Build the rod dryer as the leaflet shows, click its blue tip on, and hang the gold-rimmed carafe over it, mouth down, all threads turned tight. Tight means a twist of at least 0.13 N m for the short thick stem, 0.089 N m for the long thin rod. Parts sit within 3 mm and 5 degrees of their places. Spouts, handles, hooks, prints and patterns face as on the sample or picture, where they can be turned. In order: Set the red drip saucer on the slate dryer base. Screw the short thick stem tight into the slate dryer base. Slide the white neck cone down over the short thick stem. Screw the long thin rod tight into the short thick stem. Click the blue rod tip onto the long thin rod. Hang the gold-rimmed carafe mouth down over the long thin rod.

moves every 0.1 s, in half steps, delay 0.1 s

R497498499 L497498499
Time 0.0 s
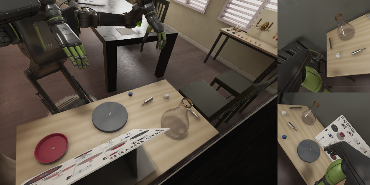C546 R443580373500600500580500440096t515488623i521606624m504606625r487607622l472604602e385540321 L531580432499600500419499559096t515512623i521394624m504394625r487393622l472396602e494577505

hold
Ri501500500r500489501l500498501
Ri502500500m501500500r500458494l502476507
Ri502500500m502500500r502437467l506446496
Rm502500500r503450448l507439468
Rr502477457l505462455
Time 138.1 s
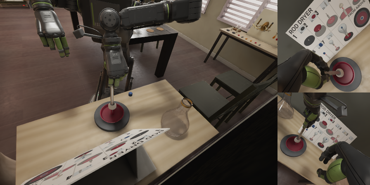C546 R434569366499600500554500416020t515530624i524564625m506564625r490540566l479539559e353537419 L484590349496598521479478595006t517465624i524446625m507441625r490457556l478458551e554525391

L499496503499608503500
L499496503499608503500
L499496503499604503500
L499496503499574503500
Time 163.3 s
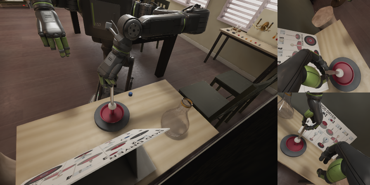C546 R434569366499600500554500416020t515530624i524564625m506564625r490540566l479539559e353537419 L484590349515598515571479568007t515464624i523442625m505441625r490457556l478458551e562533393

L500496500500476500500t500503500i500496500m500495500
L501498502500444500500t500507499i500493500m500493500r500501502l500501501
L503500503501412497500t500507499i500493500m500495500r500502504l501502503
L503498503501396497500t500505500i500496501m501498500r500501503l501502506
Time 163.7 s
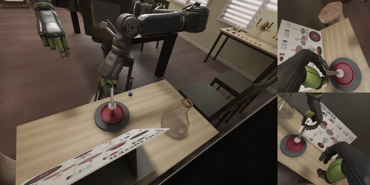C546 R434569366499600500554500416020t515530624i524564625m506564625r490540566l479539559e353537419 L484589349509598519547479586018t515470624i524437625m505436625r490458557l478459552e560530393

L503498501500392500500t500501500r500501506l500500504e457468486
L503498503500390500500l500501503
L503498503499390498500r500500504l500500502
L502498504499390498500r500500502
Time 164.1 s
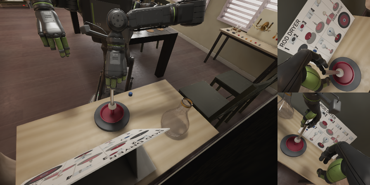C546 R434569366499600500554500416020t515530624i524564625m506564625r490540566l479539559e353537419 L484589349493598520470478593023t515472624i524434626m506435625r490459563l478460557e550524389

L502498504499390498500r500500502l501500502e437486479
L502498506500390500500
L502498506500390500500
L501500506500392500500r500501501
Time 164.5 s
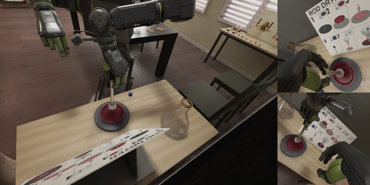C546 R434569366499600500554500416020t515530624i524564625m506564625r490540566l479539559e353537419 L484589349480598509412479542023t515472624i524434626m506435625r490459565l479461559e539523385

L500498504499392498500l500500501e456502489
L500498504499392498500e457488497
L500496504500390500500
L500496504498390501500e482504495
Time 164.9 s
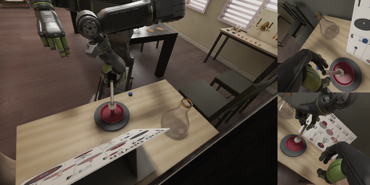C546 R434569366499600500554500416020t515530624i524564625m506564625r490540566l479539559e353537419 L484589349480598494406479474023t515472624i524434626m506435625r490460566l478461560e532522384

L500498504500392500500
L499498503500392500500
L499500503500392500500
L499498503498392501500
